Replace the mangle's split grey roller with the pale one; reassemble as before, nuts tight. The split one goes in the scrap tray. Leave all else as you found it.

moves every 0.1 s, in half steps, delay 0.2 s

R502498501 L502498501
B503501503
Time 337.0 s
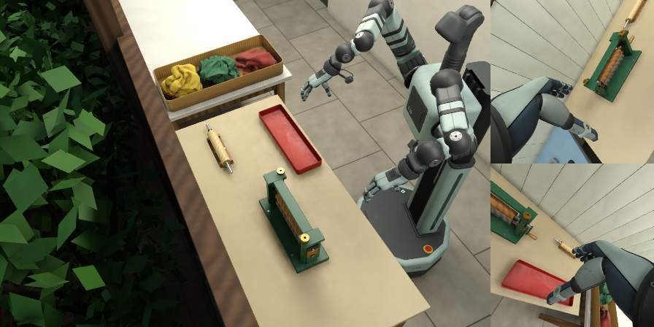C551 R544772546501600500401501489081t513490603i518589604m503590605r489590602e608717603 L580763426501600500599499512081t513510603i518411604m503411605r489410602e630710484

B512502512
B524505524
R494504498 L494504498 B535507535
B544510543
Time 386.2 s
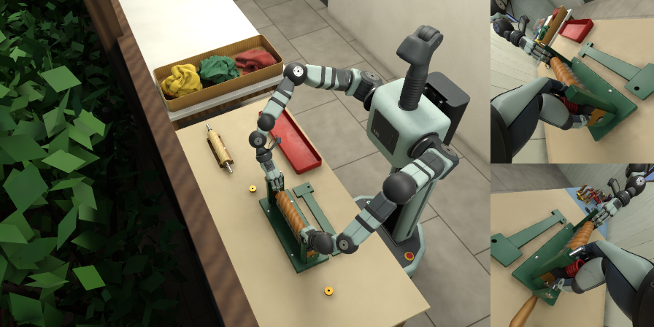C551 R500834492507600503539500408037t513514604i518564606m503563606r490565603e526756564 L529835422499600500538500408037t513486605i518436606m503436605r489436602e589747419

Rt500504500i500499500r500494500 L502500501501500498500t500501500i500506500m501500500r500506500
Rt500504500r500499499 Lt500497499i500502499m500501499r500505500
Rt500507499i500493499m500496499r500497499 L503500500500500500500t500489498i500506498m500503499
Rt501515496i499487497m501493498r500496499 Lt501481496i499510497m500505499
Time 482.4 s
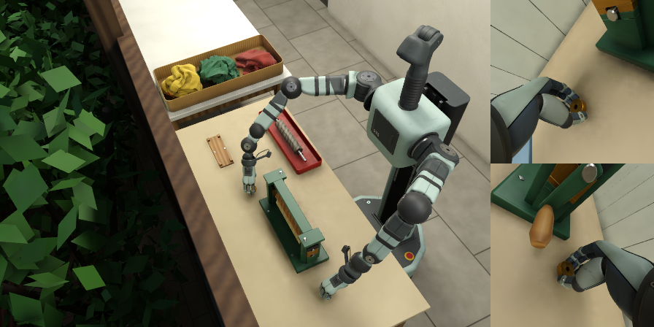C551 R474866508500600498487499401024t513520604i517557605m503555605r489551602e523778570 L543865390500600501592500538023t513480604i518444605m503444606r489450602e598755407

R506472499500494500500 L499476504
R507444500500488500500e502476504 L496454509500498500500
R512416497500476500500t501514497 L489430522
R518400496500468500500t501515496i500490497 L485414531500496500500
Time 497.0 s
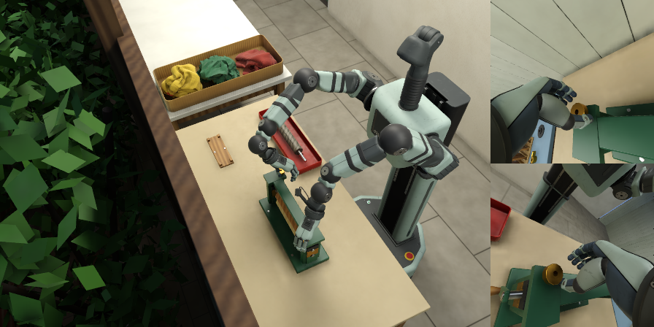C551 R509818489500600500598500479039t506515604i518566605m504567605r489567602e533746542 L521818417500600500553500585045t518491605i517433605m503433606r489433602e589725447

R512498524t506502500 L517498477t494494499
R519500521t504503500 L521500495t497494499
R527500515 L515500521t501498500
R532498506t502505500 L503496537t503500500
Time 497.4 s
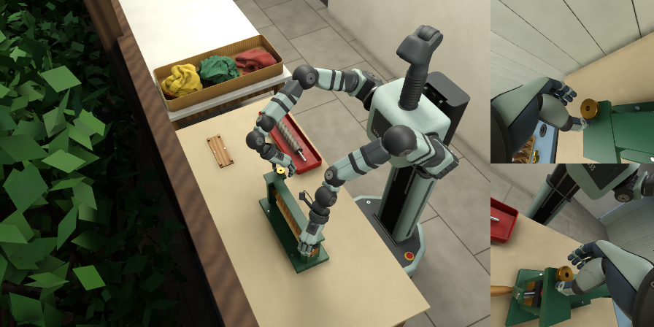C551 R508818494500600500598500479045t511509604i518566605m504567605r489567602e533744545 L524817413500600500553500585044t510490605i517433605m503433606r489433602e591725444

R534498495t502507500 L490498537
R529498481t500509500 L485498527
R519500471t498509500 L489500512
R508500466t495508499
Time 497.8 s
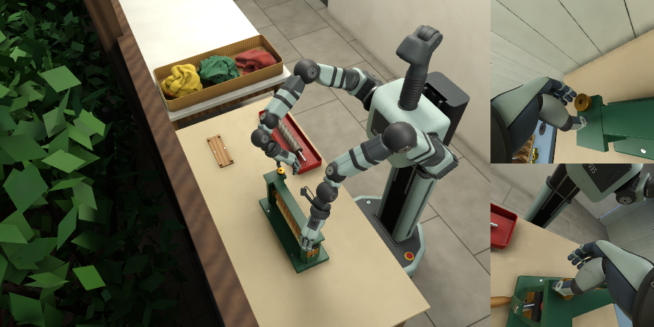C551 R513818496500600500598500479047t515507605i518566605m504567605r489567602e535740548 L524817418500600500553500585042t512488604i517433605m503433606r489433602e591723447

R496500465t491506499 L501500498
R484500468t489501500
R473502480t488495500
R466502495t491490501
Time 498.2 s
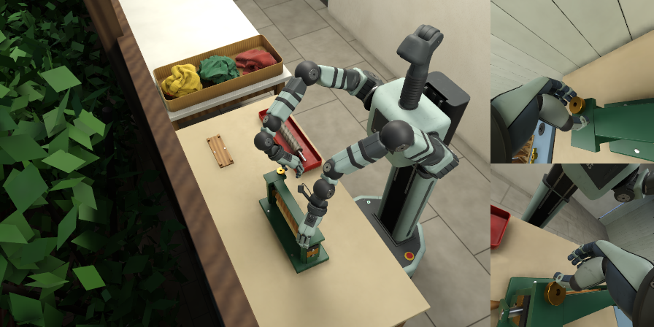C551 R515818491500600500598500479033t520521603i518566605m504567605r489567602e535742545 L523817420500600500553500585042t512488604i517433605m503433606r489433602e590724449

R460502520t494488501
R458500541t499488501
R475498534t503493501
R492496514t505498500
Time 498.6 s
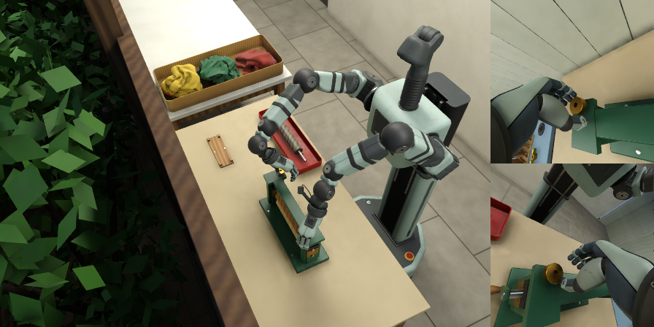C551 R510818489500600500598500479036t508518603i518566605m504567605r489567602e533746542 L523818419500600500553500585042t512488604i517433605m503433606r489433602e590724449

Rt505501500
Rt503502500
hold
hold
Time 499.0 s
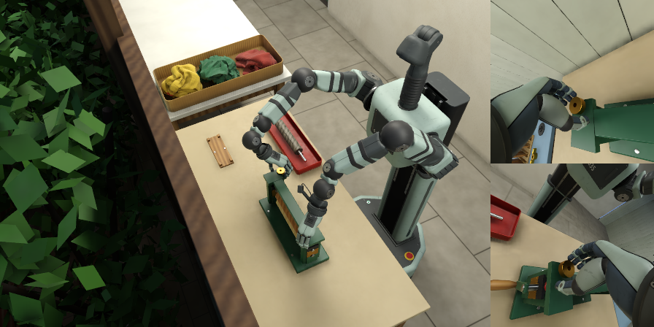C551 R505818494500600499598500479043t511511604i518566605m504567605r489567602e532747544 L523817420500600500553500585042t512488604i517433605m503433606r489433602e590724449

R520500510 L503500480
R535498516 L504500461
R539498514 L500498456
R534498508 L494498464
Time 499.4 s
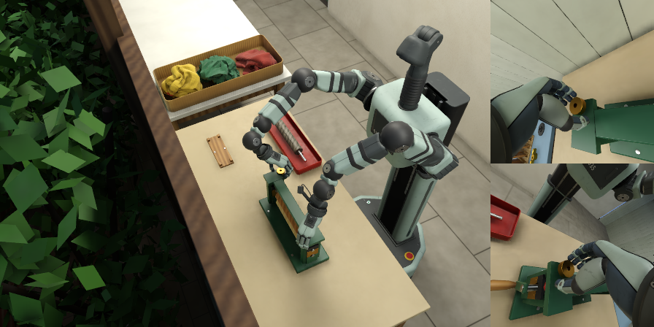C551 R506818494500600500598500479042t512512604i518566605m504567605r489567602e532746544 L523818418500600500553500585042t512488604i517433605m503433606r489433602e590724448

R530500500t500503500 L483498473t500494500
R526500492 L473500480t502491501
R521500481t498505500 L466498495t505490501
R516500475t497506500 L466500512500500500500t509490501
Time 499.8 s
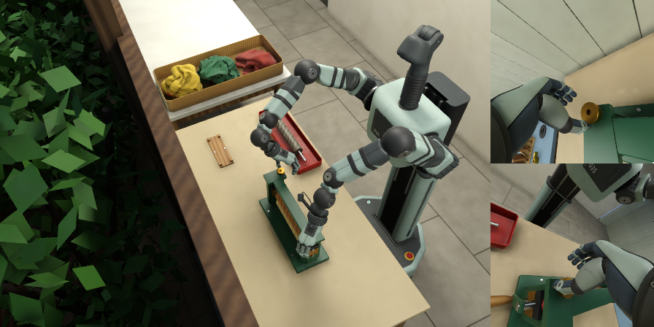C551 R513818497500600500598500479046t514508604i518566605m504567605r489567602e535741547 L522818411501600500553499585048t508495604i517433605m503434606r489433602e589726444

R507500470t493507499 L473500527t511494501
R497500470t489506499 L486502537t511500501
R486500472t487501500 L502504538t509506501
R478502479t488495500 L515504533t505509500
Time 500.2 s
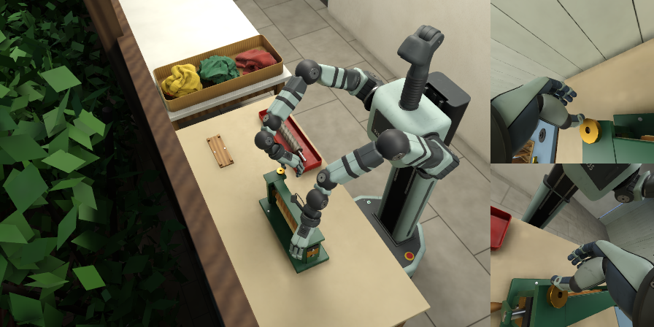C551 R516818494500600500598500478042t522512605i518566605m504567605r489567602e535740546 L517817410500600500553500585034t507480604i517433605m503433606r489433602e586729445

R474502491t491491501 L525502523t502510500
R472500504t495489501 L534500515t498510500
R465498524t501492501 L534498515t496507500
R464498538t505502500i500499500m500499500r500498500 L529498514t494500500i500502500m500502499r500502500
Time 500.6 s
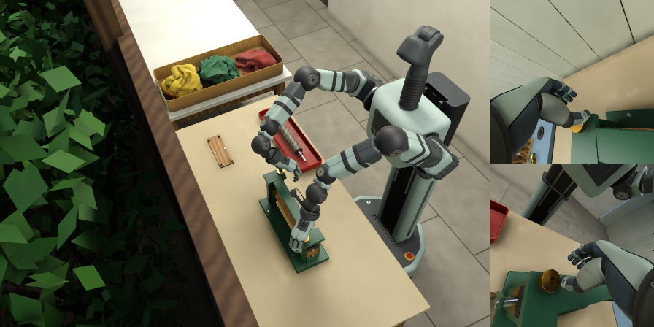C551 R513818488500600500598500479033t509521603i518566605m504567605r489567602e534745542 L517818417501600500553499585036t519482604i517433605m503434606r489433602e587727448

R476498532t506506500i500495500m500495500r500495500 L516496512t495500500i500505500m500506499r500505500
R491496516t504506500 L504496508r500505500
R500498503t502504500i500495500m500495500r500495500 Li500505500m500505500r500505500
R503500500t501504500i500496500m500495500r500495500 L500502500t499500500i500505500m500504500r500505500
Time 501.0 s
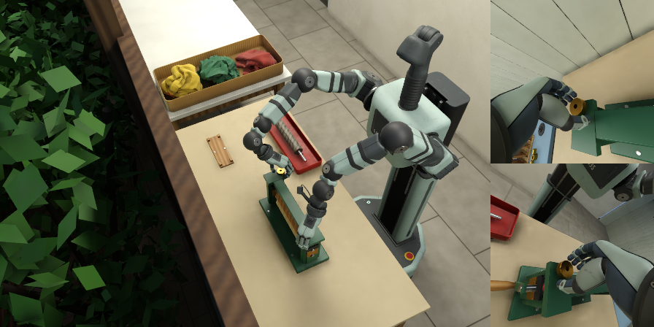C551 R505818494500600499598500479038t510515604i518565605m504565605r489565602e532747544 L522818420500600500553500585041t514489604i517435605m503436605r489435602e589724449

Ri500501500m499500500r500494500 L503502500i500505500m500504500r500505500
Rt500503500m500501500r500494500 Li500505500m500504500r500505500
Rt500503500m500502500r500494500 Li500503500m500499500r500505500
Rt500504500r500494500 Lt500490499i500505499m500502499r500504500
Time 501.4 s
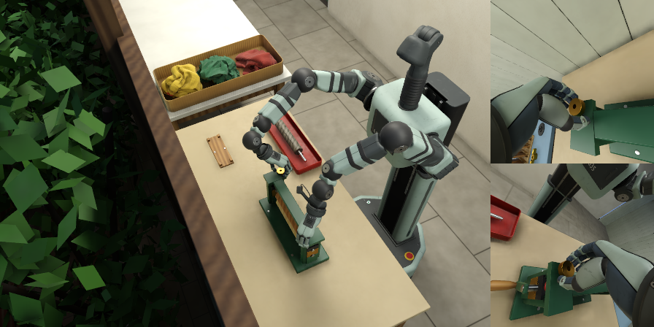C551 R505818494500600500598500479029t512519604i518561605m504561605r489559602e532747544 L522818420501600500553500585036t513489604i517441605m503441605r489440602e589725449

Rr500494500 Lt501478496i500511497m500505498
Rt500499500r500497500 Lt503467490i500518494m501509497
Rt501511497i499494499m500496499r500506500 Lt503471489i499519493m501510497
Rt502520493i499489498m500493498 Lt503470488i499522491m501513496r500501500
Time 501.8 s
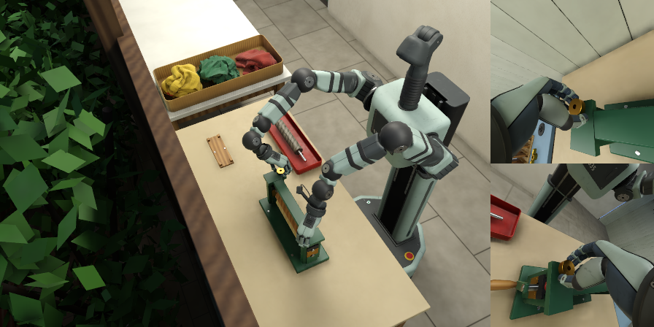C551 R505818494500600500598500479028t512522604i518563605m503563605r489551602e532747544 L522818420501600500553500585025t513481604i518443605m503442605r489446602e589725449

Rt502518494m500495498 Li498523491m500514496r500504500
Rt502518494m500495499
Rt503521493i500488498m500494499 Lt503470487
Rt503522492i500487497m500493498 L509498502
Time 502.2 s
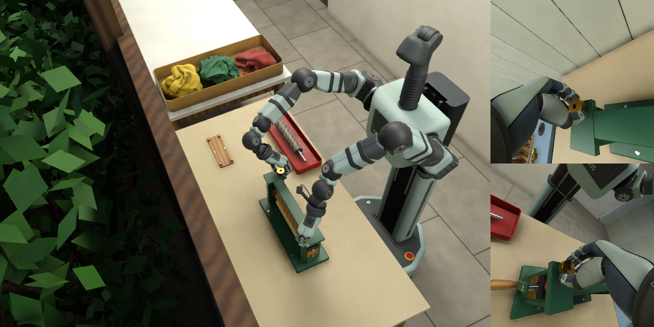C551 R505818494500600500598500479024t512524604i517561605m503561605r489556602e532747544 L522818420501600500553500585022t513478604i518444605m503443605r489448602e589725449

Rt503524491i499485497m500492498
Rt503525490i499484496m501491497r500499500 Lt500471487i504524491
hold
Rt503526489i500483495
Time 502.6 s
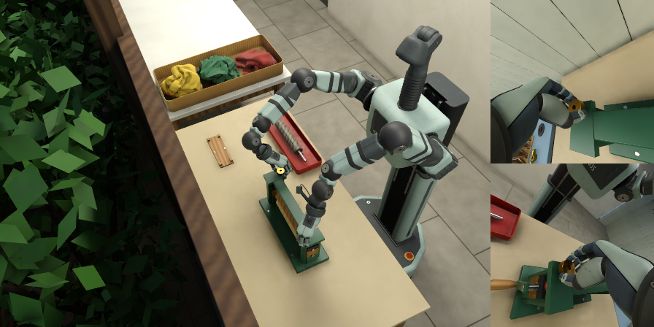C551 R505818494500600500598499479023t512525604i518561605m503560605r489557602e532747544 L522818420500600500554500584021t515478603i513444605m502444605r489450602e589724449

R506498502500518500500t504527488 L506498502500518500500t498471488m502513495
R506500502500552500500t504528488i499483495 L508498503500550500500
R508498503500578500500t505530487i498482495m500491498 L509498502500574500500
R508498503500586500500t505533484i498480494m500490497e495484581 L509498502500584500500
R506500502500586500500t506533484 L509498502500586500500
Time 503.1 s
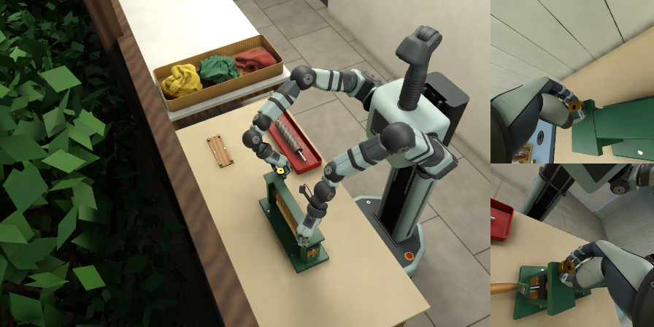C551 R505818494501600500593499464023t512525604i519560605m504560605r489556602e532745548 L522818420500600500566500575021t515478604i514444605m502443605r489450602e592723446

R507500500502586501500 L509498502500586500500t496471488
R507500500500588500500 L507498500501588498500
R507500500500586500500 L507498500501588498500t492473488i503526490
R507500500500574500500 L507498500502576501500t490473487i504526489
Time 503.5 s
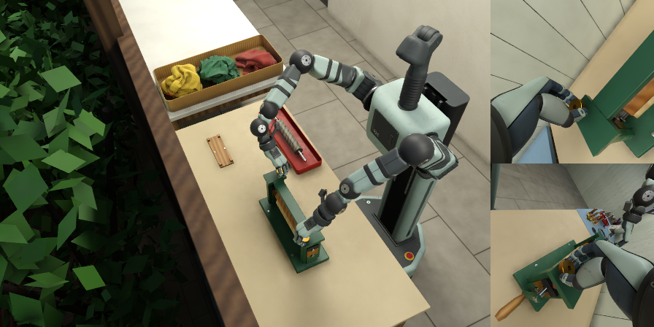C551 R505818495500600500554500416022t511525604i518560605m503560605r489556602e532741566 L522818420500600500597500526020t518476604i513443606m502444605r489450602e601723433

R503498500500500500500 L503498500500500500500t488473488i502526490
Li498516493m502515493r500501500
Lt492475488i501517493r501507497
hold
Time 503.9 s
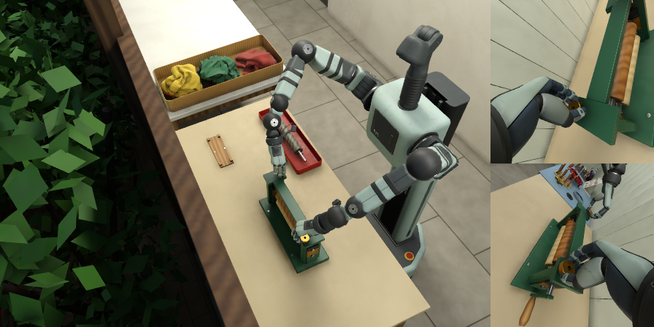C551 R506818495501600500518500402022t511526604i518561605m503560605r489556602e534739574 L523818422501600501599499488016t516475603i516449604m502443606r489450603e603726426

Rt505530485i499477493m501488496 L505498484i500512495
hold
R506500499502520501500
R507500498502552501500
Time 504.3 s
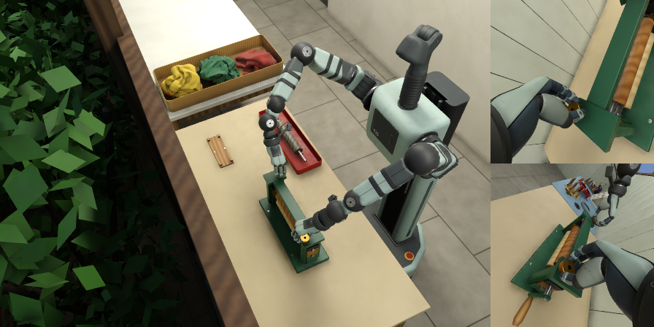C551 R505818495501600499526499403022t512526604i517562605m503561605r489556602e534740572 L522818422501600500600499495015t514476603i517452604m503444605r489449602e602725427

R507500498500574500500 Lt493473488i500511496
R507500498500582500500
R505500496502582501500
R504500495502582501500e511480478 Li499509496
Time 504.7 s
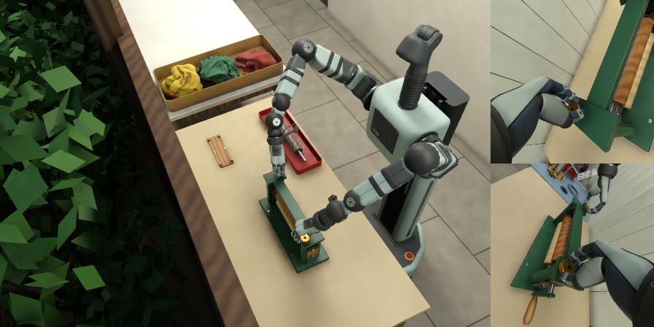C551 R506818495501600499495499400022t513526604i517562605m503560605r489556602e535738576 L522818422501600500600499495015t514475603i518452604m503444605r489449602e602725427

R504500495502582501500
R502500497500584500500
R500498497500570500500
R498498499502550501500 Lt492474488i499508496
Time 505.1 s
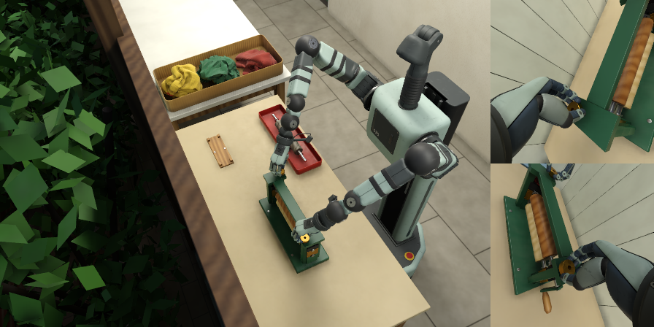C551 R506818494500600499441500419022t510526604i518561605m503561605r489556602e538733573 L522818422501600501600499495015t514475603i519452604m503444605r489449602e602726427

R498498499503534500500t512531485i498480493
R497498500501530498500
R497498500500530500500
R499498502502532501500t514532484e502498467
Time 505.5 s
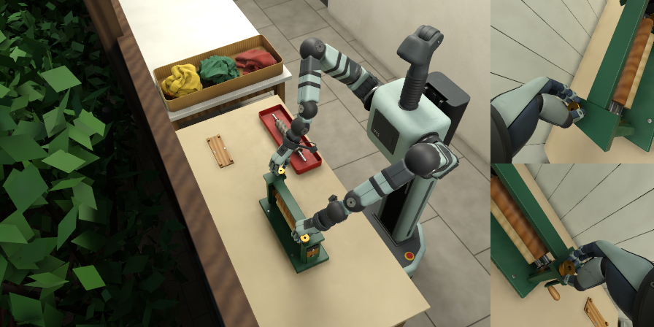C551 R507818494500600500415500447022t506526603i519560605m504561605r489556602e541729562 L523818422501600501600499495015t514475603i519452604m503444605r489449602e602726427

R503498500500494500500e495504506 L501500498500500500500
Rt516532484
Lt491474488i498507498m502516493r502508497
R502498497
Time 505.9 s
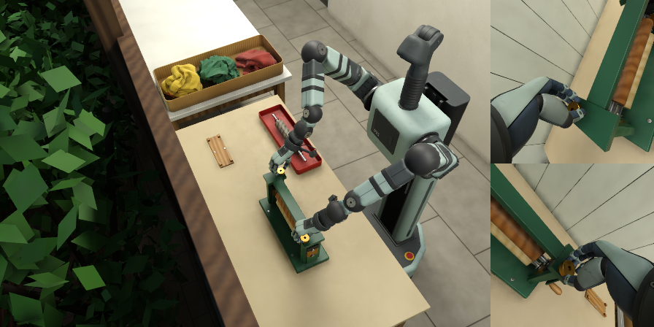C551 R507818494500600500410500457022t506526603i519560605m503561605r489556602e542728559 L522818422501600501600499495014t514475603i519453603m503444605r489449602e602726427

L504498495
R502498497500506500500
R502498497500518500500
R502498497500528500500t515532483i498479493
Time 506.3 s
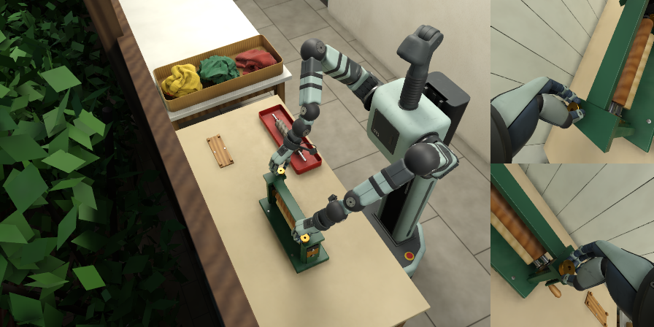C551 R507818494500600499412500452022t508526604i518560605m503560605r489556602e541729561 L522818422501600501600499495014t513475603i518453604m505444605r489449603e602726427

R502498497500522500500
Rt517533483
Lt493474488m499515493r501510496
hold
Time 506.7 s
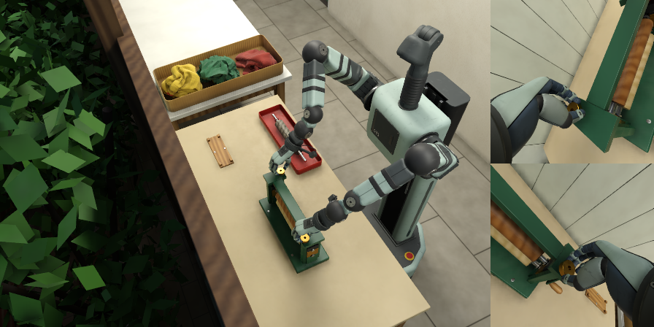C551 R507818494500600499407500464022t507526603i518560605m503561605r489556602e543728556 L522818422501600501600499495014t513475603i518453604m505444605r489449603e602725427

R501498498500500500500t513523491i498486496m500492497 L504500495500498500500t495482493i500504498m500510496r501506497
R501498498500494500500t503506499i499497500m500498500 L504500495500492500500t499496499i500501500m501503499r501501500
R501498498500488500500t500499500i500501500m500501500 L504500495500486500500t500501500i500499500m501500500r501499500
R503498500500484500500r500501500 L502500497499484502500m501500500
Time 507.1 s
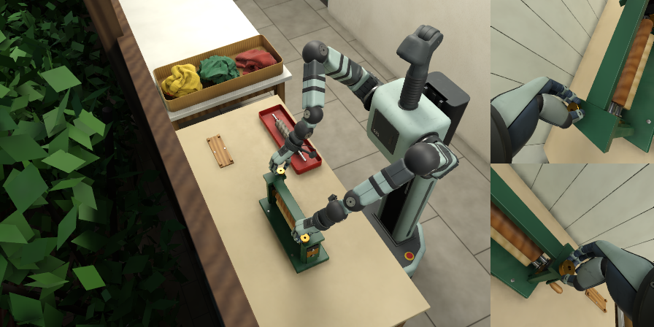C551 R507818494500600499407500464022t507526604i518560605m503561605r489556602e543728556 L522818422501600501600499495014t512475603i518453604m503444605r488449603e602725427

R503500500500484500500t501500500i500501500m500501500r500502500 L502500497497484500500t500501500i500499500m501500500r501499500
R503500500500484500500t501500500i500501500m500501500 L504500498498482499500i500499500m500499500
R502500501500484500500t501498500i500504500m500504500r500504500 L504500498500482500500t499503500i500496500m500497500r500497500
R502498501500484500500t503491500i500507500m500507500r500509500 L504500498500482500500t499507500i500487500m499492499r500492499
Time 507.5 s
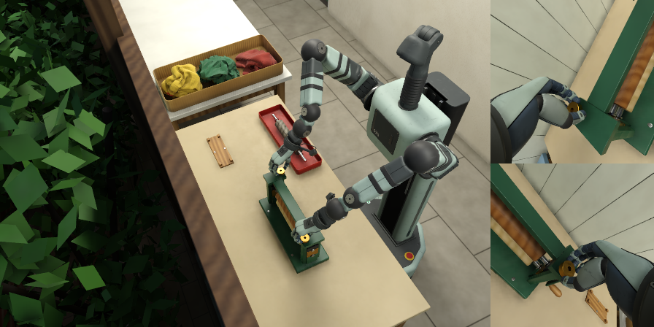C551 R507818493501600499411500454027t507523604i519562605m503562605r489557602e542728560 L522818422501600501600499506019t513478604i518451604m505442605r489446603e602724429

R502498501500486500500t505487500i499507500m500507500r500509500 L504500495500482500500t500510500i499481500m499488499r500486498
Rt504491500m500504500 L505496486499482502500t500507501i499481500m499492500r500488499
R502500501500496500500t503496500i499501500m501500500 L506496482499478502500t500504501i500492501m499497501r500494500
Rt501500500i500499500m500498500 L504496488499462502500i500500501m499502501
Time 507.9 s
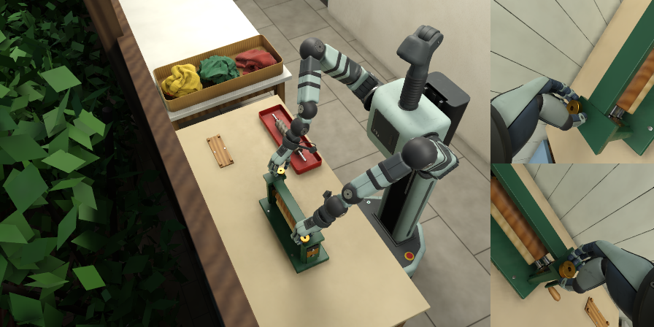C551 R506818493501600499417500445040t509515604i518568605m503568605r489565603e541729563 L523818421501600501598499519034t512484604i518440604m504434605r489438602e601723432

Ri500498500 L501498498499454502500m500503500
R503498502t501501500i500498500m500498500 L500498503499470502500
hold
hold
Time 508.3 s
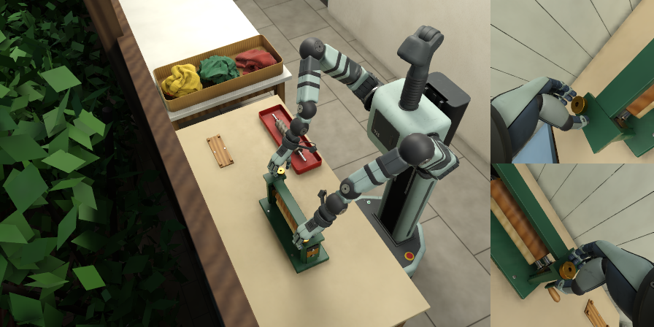C551 R507818493501600499418500443044t512512604i518568605m503568605r489567602e541729564 L523818419500600500591500542043t512488605i518432605m503432606r489432602e599722436

L503498500
hold
hold
hold
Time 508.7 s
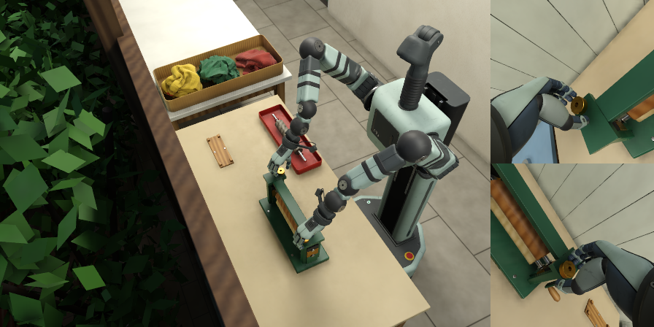C551 R507818493501600499418500443042t513512604i518567605m503567605r489567602e541729564 L523818419500600500589500546042t512488605i517433605m504433605r489432602e598722437

hold
L501496506501500498500t500498500i500502500m500503500r500503500
L501496508t500495500i500505500m500505500r500505500
L500498507i500505500m500505500r500505500
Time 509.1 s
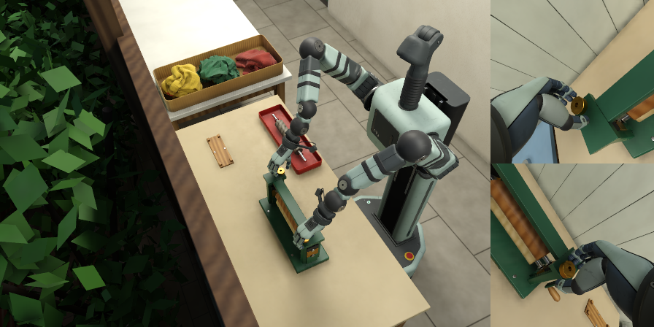C551 R507818493501600499418500443042t513512604i518567605m504567605r489567602e541729564 L523818419500600500589500546042t512488605i517433605m504433605r489432602e598722437

Lt500495500i500505500m500505500r500505500
Lt500496500i500505500m500505500r500505500
Lt500496500i500505500m500505500r500505500
Lt500496500i500505500m500505500r500505500
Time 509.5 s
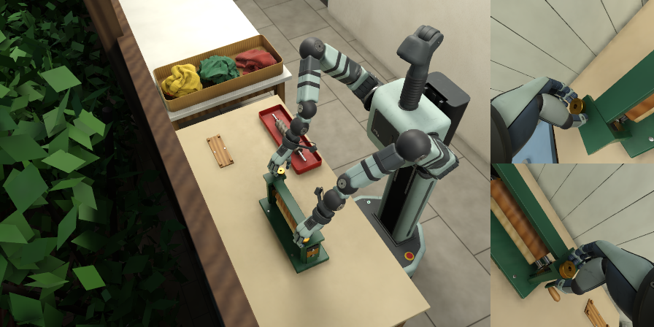C551 R507818493501600499418500443042t513512604i518567605m503567605r489567602e541729564 L523817420500600500589499546033t512484605i517438605m504438605r489437602e598722438

R502498501 L503500502t500495500i500501500m499500500r500505500
Lt500493498i500504499m500502499r500505500
Lt502480493i500512496m500507497
Lt504469487i499519493m501512496
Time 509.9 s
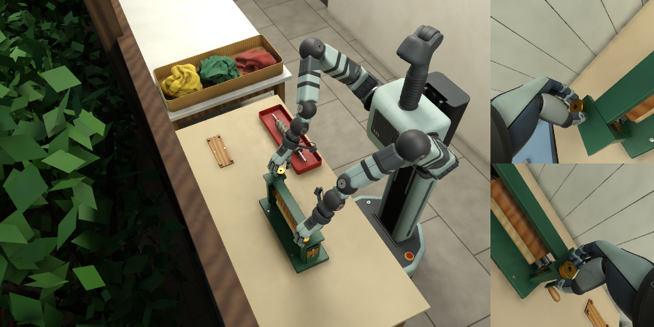C551 R507818493501600499418500443042t513512604i518567605m504567605r489567602e541729564 L522818420500600500589499546026t513480605i518442606m504442606r489444602e598722438

Lt504468485i499521492m500513495
L503498500500504500500t503471488i499519494m500512496r500501500
L503498500500530500500t502478492i500515496m500510497
L503498500500558500500
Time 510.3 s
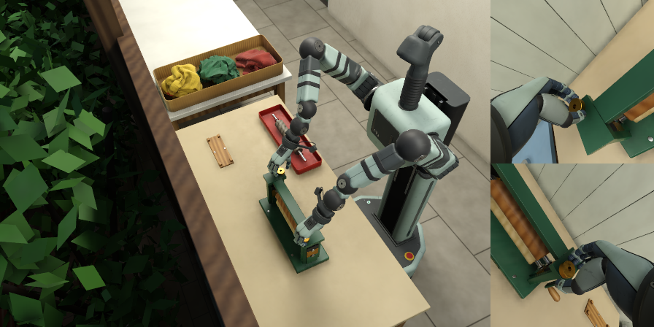C551 R507818493501600499418500443042t513512604i518567605m503567605r489567602e541729564 L523818420501600500589499546022t513477604i518443605m503442605r489447602e598722438

L504498501500574500500t501478492
L504498501500574500500t500476491i499516495
L504498501500548500500t499478492i498515495
L503498502t498475490i498517494m502510496
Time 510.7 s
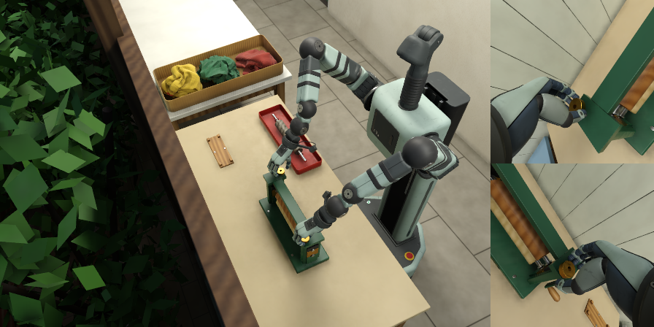C551 R507818493501600499418500443042t513512604i518567605m504567605r489567602e541729564 L523818420501600500599499514022t514477604i519443605m502442605r489448602e602724430

L503498502500504500500t497471488i499519493m502511496
L503498502t497469486i500521492
hold
L503498502500506500500t496469486m501512495
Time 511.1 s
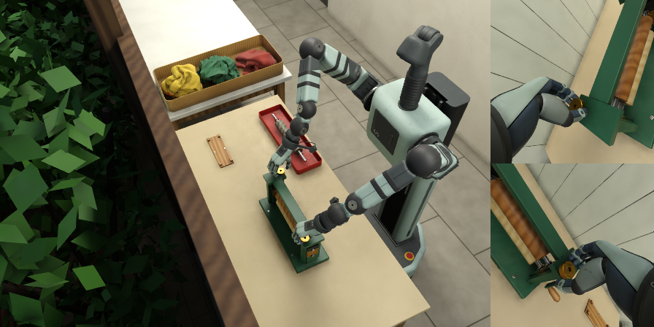C551 R506818493501600499418500443042t513512604i518567605m503567605r489567602e541729564 L523818420501600500600499493021t517477604i517443605m503443605r489448602e603726426

L503498502500536500500
L503498502500564500500
L503498502500552500500
L503498502500524500500t495469486
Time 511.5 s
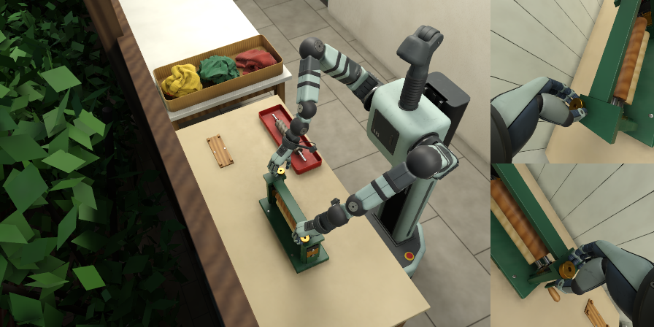C551 R507818493501600499418500443042t513512604i518567605m504567605r489567602e541729564 L523818420501600500599499489020t517476604i518443605m503443605r489448602e603727425

L503498502
Lt492470485
L503498502500500500500t496477491i499517495m501509497
L503498502500494500500t497492498i500506499m501503499
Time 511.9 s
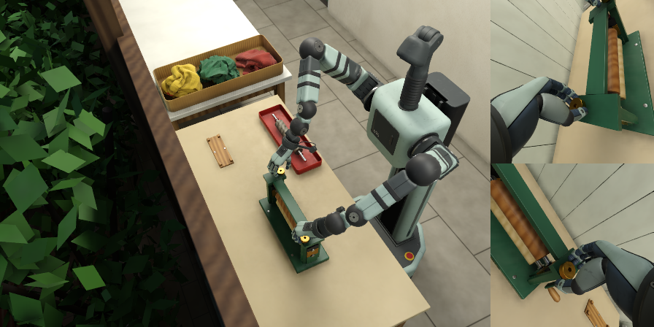C551 R507818493501600499418500443042t513512604i518567605m504567605r489567602e541729564 L523818420501600500592499461020t519476604i518443605m502443605r489448602e602729422

L503498502500488500500t500501500i501500500m500499500
L502498504500486500500i500499500r500499500
L502498504500484500500t500501500r500498500
L503498502500482500500i500499500m500499500
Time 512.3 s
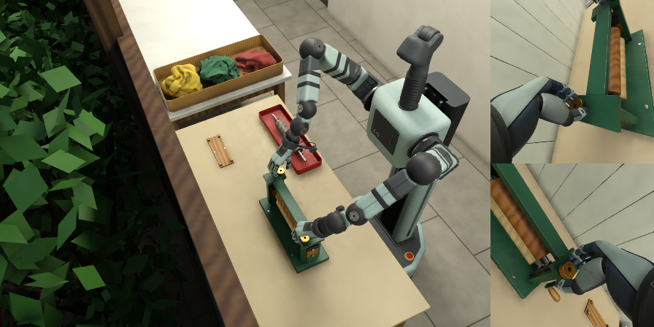C551 R507818493501600499418500443042t513512604i518567605m504567605r489567602e541729564 L523818420501600500593500464021t519476604i518442606m502443605r489448602e602729423

L502498501500482500500t500502500i500497500m500498500r500496500
L502498501500484500500t498507500i500494499m501494499r500491500
R502496501 L502496501500486500500t496510500i500492499m501491499r500488500
R502476501 L502474501500490500500t495508500i500495500m501494500r500490500
